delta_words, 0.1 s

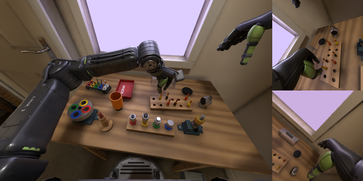R 358 149 337, 0 100 0, 0 0 100, 96, tips 15 -12 123, 21 106 124, 4 106 125, -13 107 122, -28 104 102. L 130 317 314, 0 100 -1, -80 -1 -61, 9, tips 15 -30 124, 15 -64 126, 6 -44 74, -10 -40 66, -21 -39 59. Camera 413, 0 72 70, 100 0 0

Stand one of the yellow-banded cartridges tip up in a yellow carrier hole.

R right 0 tipaway 0 L down 20 near 1t500500500i500501500m500500500r500500500l500500500
